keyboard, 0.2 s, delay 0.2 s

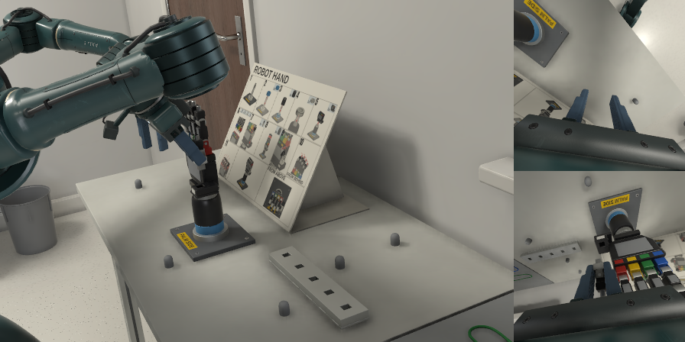R -147 360 1052, 45 86 21, -42 0 91, 18. L -270 414 1318, 0 100 0, -82 0 58, 40. Base. Camera 567, -4 36 93, 99 10 0

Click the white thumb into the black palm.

R> x8
